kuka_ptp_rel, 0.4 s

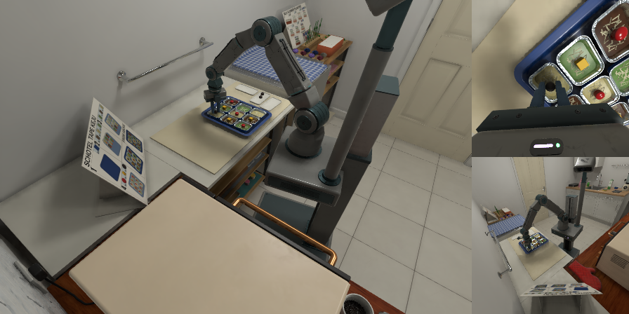R joints 20 39 6 101 -7 41 38, 565 -139 55, 0 -1 -100, -74 -68 1, 20. Torso joints 498. Base. Camera 26 967 872, 25 -68 -69, -93 -38 3

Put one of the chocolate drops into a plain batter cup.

PTP_REL {A1 -0.17, A2 1.11, A3 -0.23, A4 0.09, A5 -0.09, A6 -1.19, A7 0.08}
GRIP(18.3)
